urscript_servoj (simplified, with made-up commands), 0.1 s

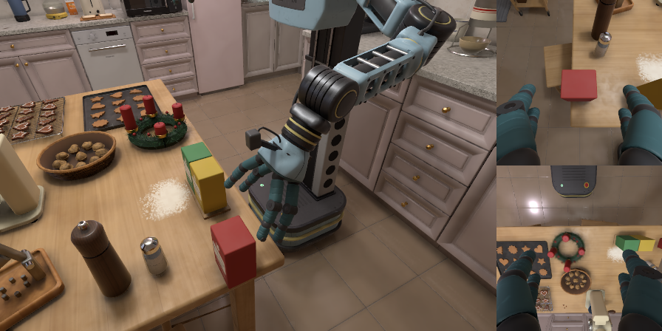R joints 119 -2 -99 58 120 -97 -30, 485 48 426, 0 0 -100, 0 100 0, 112, tips 19 -66 131, 19 66 131, -19 66 131, -19 -66 131. L joints 9 69 -7 75 -103 52 -104, 538 574 158, 58 -1 -81, -1 -100 0, 112, tips 19 66 131, 19 -66 131, -19 -66 131, -19 66 131. Torso joints 726. Camera 689 881 510, -34 -72 -61, -90 44 -3
right: servoj([2.0829, -0.0288, -1.7253, 1.0200, 2.0931, -1.7008, -0.5271])
right: rq_move(0)
right: set_thumb([0.019, -0.066, 0.131])
right: set_index([0.019, 0.066, 0.131])
right: set_middle([-0.019, 0.066, 0.131])
right: set_ring([-0.019, -0.066, 0.131])
left: servoj([0.1550, 1.1976, -0.1297, 1.3174, -1.7907, 0.9011, -1.8214])
left: rq_move(0)
left: set_thumb([0.019, 0.066, 0.131])
left: set_index([0.019, -0.066, 0.131])
left: set_middle([-0.019, -0.066, 0.131])
left: set_ring([-0.019, 0.066, 0.131])
set_torso([0.726])

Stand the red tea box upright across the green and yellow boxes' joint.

left: servoj([0.1554, 1.1993, -0.1326, 1.3219, -1.7980, 0.9013, -1.8105])
